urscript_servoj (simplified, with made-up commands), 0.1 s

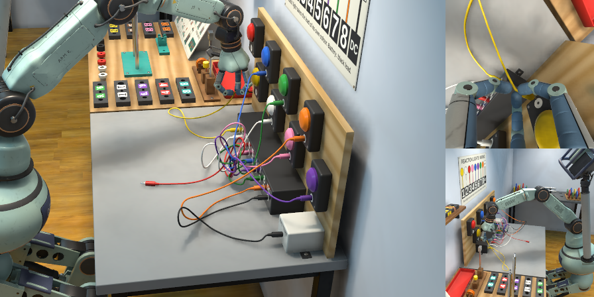R joints -20 33 67 -7 58 13, 608 208 130, 19 3 -98, 97 16 19, 9, tips 0 -23 133, 8 0 135, -7 -2 135. Torso joints 105. Base. Camera 202 -1495 988, 18 84 -52, 98 -19 4
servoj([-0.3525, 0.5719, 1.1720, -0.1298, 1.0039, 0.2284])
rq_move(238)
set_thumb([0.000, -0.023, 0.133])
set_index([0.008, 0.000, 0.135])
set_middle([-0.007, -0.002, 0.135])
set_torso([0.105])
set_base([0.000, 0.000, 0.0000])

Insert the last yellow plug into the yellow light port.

servoj([-0.3499, 0.5671, 1.1683, -0.1280, 1.0122, 0.2242])
rq_move(255)
set_thumb([0.000, -0.023, 0.132])
set_index([-0.005, 0.000, 0.128])
set_middle([0.004, -0.001, 0.129])
set_base([0.000, 0.000, -0.0001])
